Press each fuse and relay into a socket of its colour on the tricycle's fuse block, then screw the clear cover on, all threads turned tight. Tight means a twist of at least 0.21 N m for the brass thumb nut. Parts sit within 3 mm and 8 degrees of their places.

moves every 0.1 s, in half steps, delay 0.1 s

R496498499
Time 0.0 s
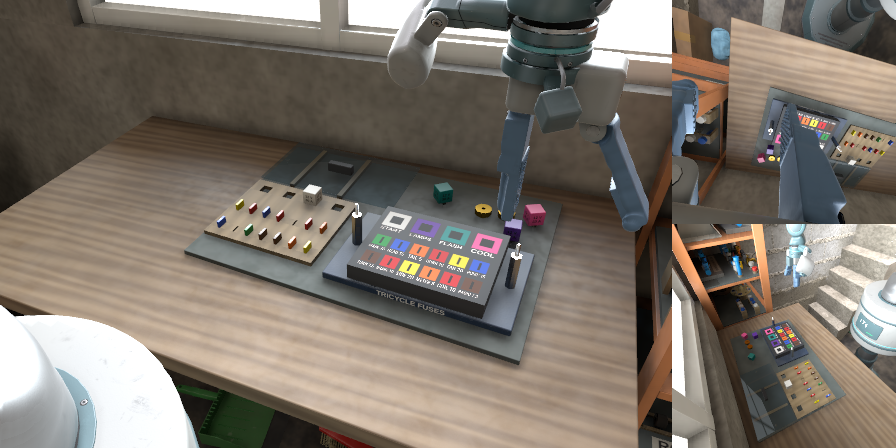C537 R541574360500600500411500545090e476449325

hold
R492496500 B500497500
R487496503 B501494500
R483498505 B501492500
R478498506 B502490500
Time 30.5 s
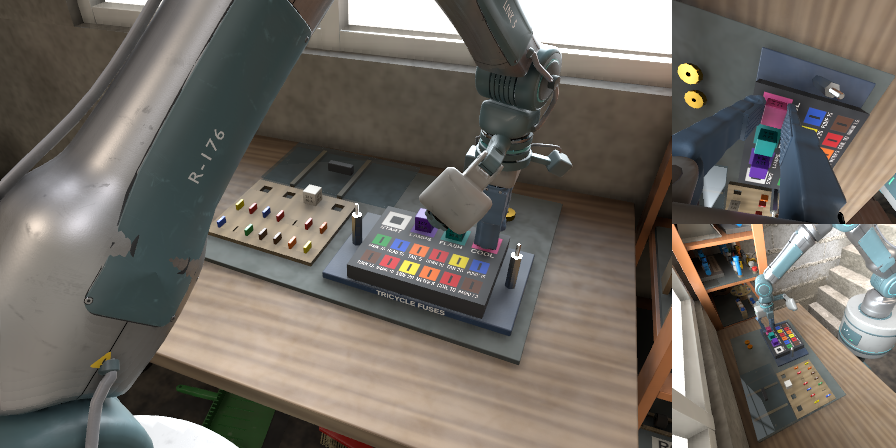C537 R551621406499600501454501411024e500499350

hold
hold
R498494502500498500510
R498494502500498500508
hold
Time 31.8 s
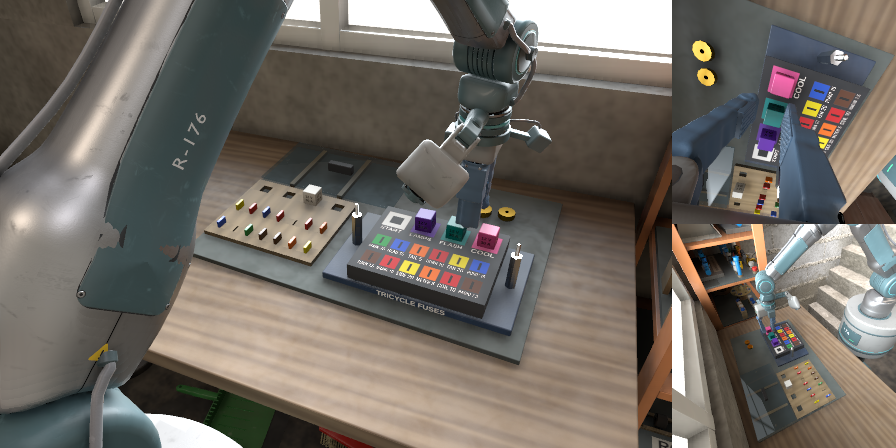C537 R538613413500600501455501411032e490493352

R381496573500500500500
R381498573500500500500
R380498575
R382500576
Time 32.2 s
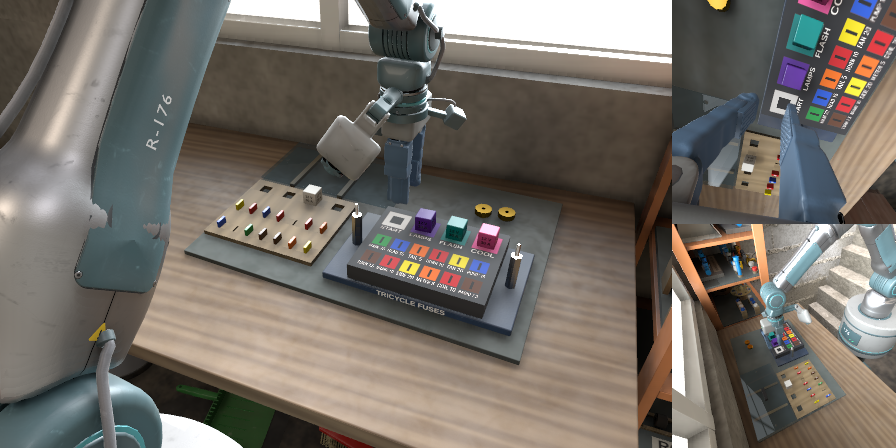C537 R514613429501600500455500411032e478494359

R387504571
R399508565
R413514553500500500500
R429518545
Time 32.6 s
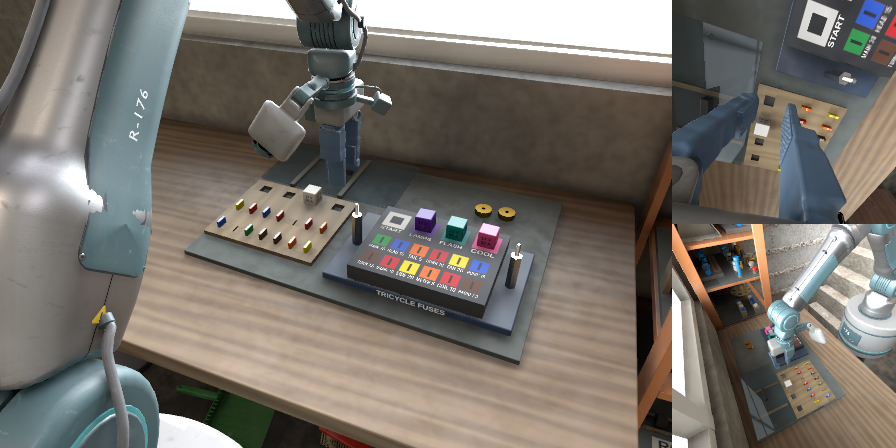C537 R491614443501600500455500411032e469498367

R453526529
R474528515
R491520504
hold
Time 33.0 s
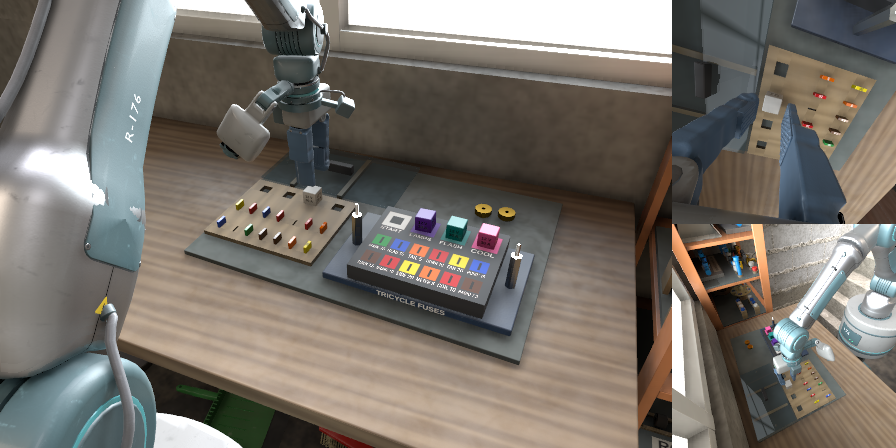C537 R483620448501600500455500411032e466502371

hold
hold
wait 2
R503496496
hold
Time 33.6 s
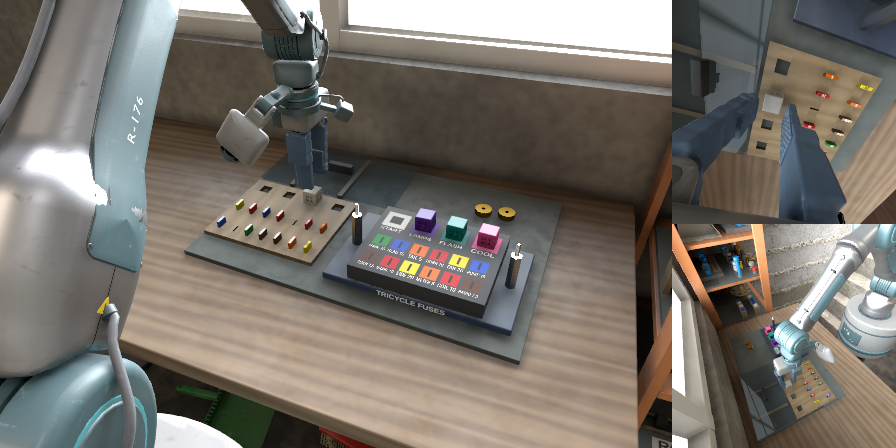C537 R482620448501600500455500411032e466502371

R503498496
hold
hold
R500508498
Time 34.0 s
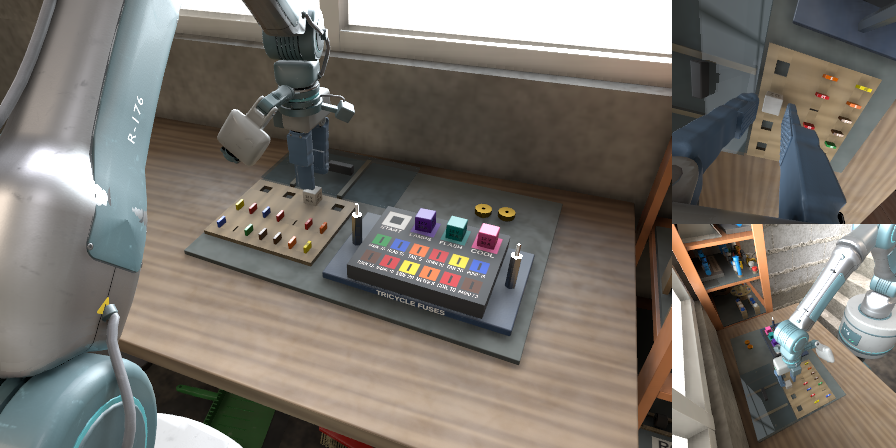C537 R483620448500600500455500411032e466502371

R500522500502500500500
R500530500
R502528500
R502522500
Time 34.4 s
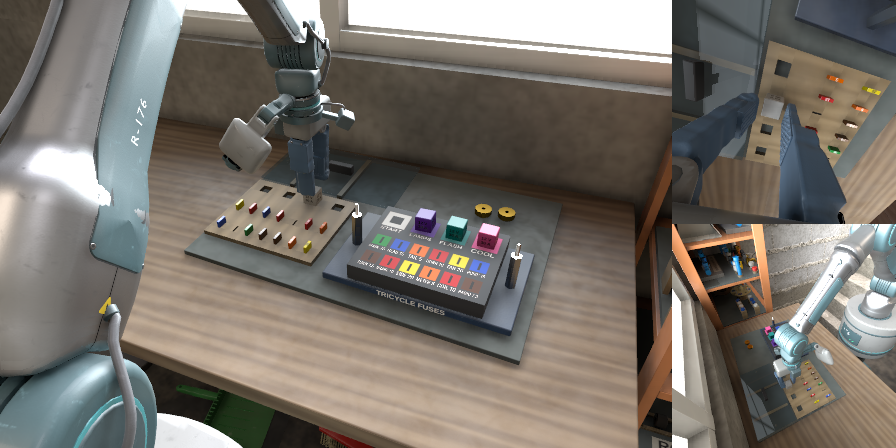C537 R483625448500600501455501411032e467504373

R500518500
R500510500
R502502502502500500468
R502498500
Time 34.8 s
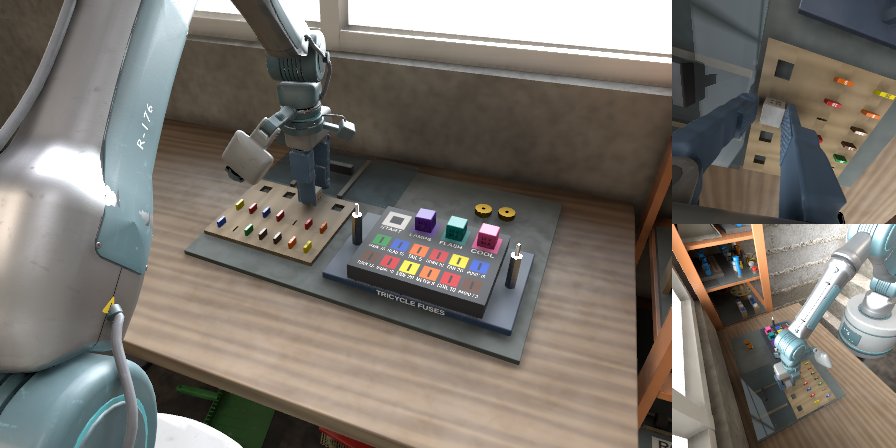C537 R483629449500600501455501411032e467506375

hold
hold
hold
hold
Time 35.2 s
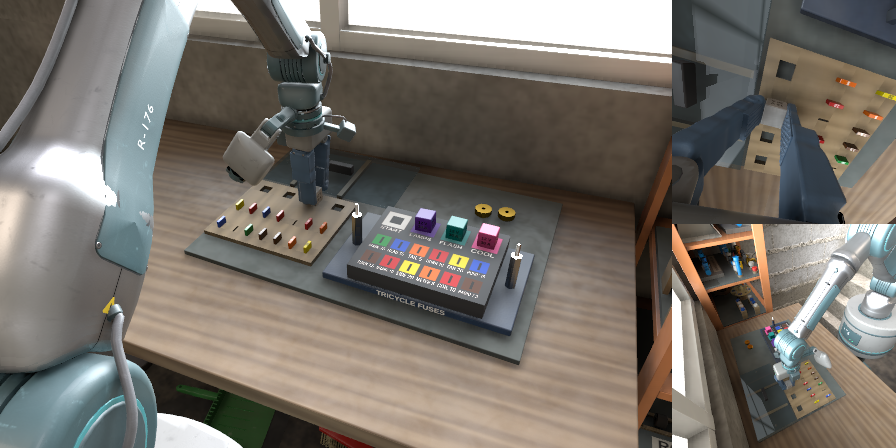C537 R483629449500600501455501411024e467506375

R500494498
R500480498
R503462496
R515442487
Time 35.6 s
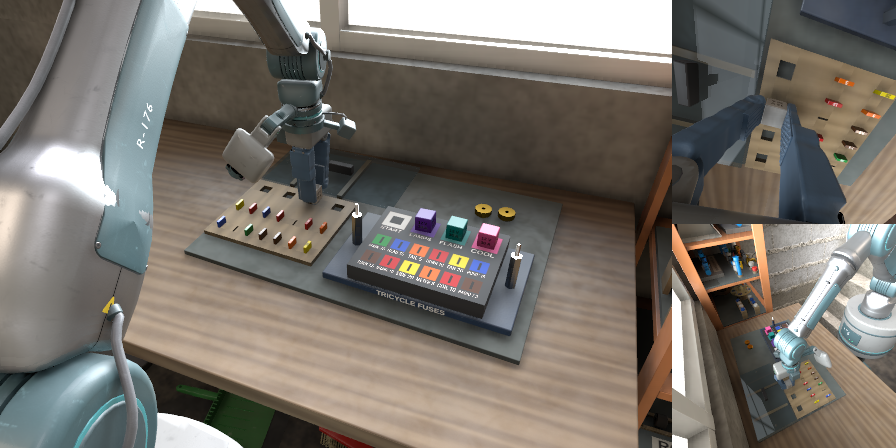C537 R483625449500600502455501411024e467504373

R532434472498500502500
R559440451
R581458433
R592478423
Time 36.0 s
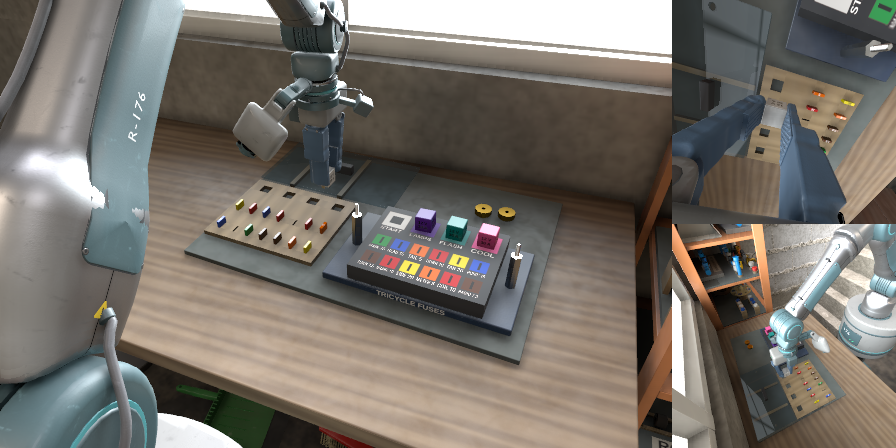C537 R494615441499600501455500411024e471496365

R591490425
R584498432498500498500
R571502441
R557506451
